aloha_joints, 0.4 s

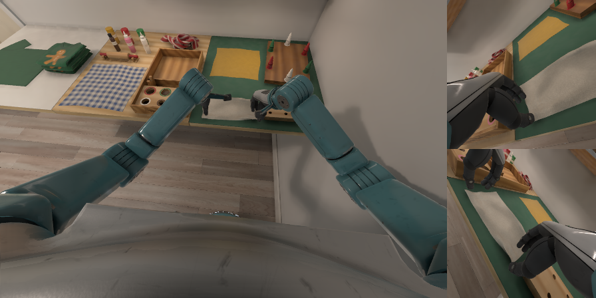R joints 47 20 -43 99 25 -77 25, 565 -89 47, 2 0 -100, 93 37 2, 36, tips 15 21 124, 21 72 125, 4 72 125. L joints 45 12 -40 96 0 -94 53, 577 123 46, 1 0 -100, -96 -28 -1, 36, tips 15 -21 124, 21 -72 125, 4 -72 125. Torso joints 241. Base. Camera 158 6 514, 45 4 -89, 10 -100 0
[0.791, 0.201, -0.690, 1.682, 0.004, -1.640, 0.922, 0.38, 0.015, -0.021, 0.124, 0.021, -0.072, 0.125, 0.004, -0.072, 0.125, 0.826, 0.350, -0.750, 1.732, 0.428, -1.348, 0.432, 0.37, 0.015, 0.021, 0.124, 0.021, 0.072, 0.125, 0.004, 0.072, 0.125, 0.241, 0.000, 0.000, 0.000]

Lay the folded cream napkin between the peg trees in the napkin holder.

[0.763, 0.186, -0.700, 1.686, -0.043, -1.657, 0.972, 0.37, 0.015, -0.021, 0.124, 0.021, -0.072, 0.125, 0.004, -0.073, 0.126, 0.826, 0.351, -0.755, 1.693, 0.458, -1.307, 0.386, 0.37, 0.015, 0.021, 0.124, 0.021, 0.072, 0.125, 0.004, 0.072, 0.125, 0.241, 0.000, 0.000, 0.000]
